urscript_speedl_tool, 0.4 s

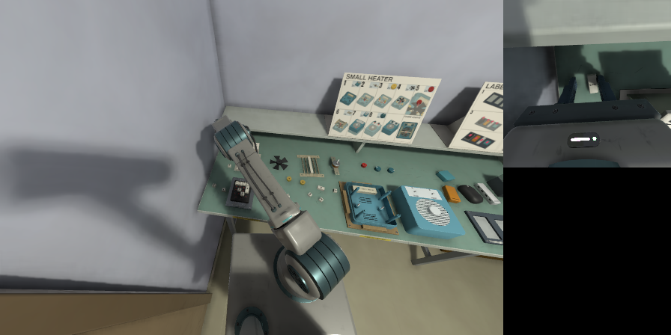R -139 752 722, 3 96 29, 100 0 -10, 40. Base. Camera 767, 0 80 60, 100 0 0

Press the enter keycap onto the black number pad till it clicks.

speedl(in_tool([0.000, 0.000, -0.001, 0.00, 0.00, 0.00]), a=5)
rq_move(237)
set_base([0.000, 0.000, 0.000])
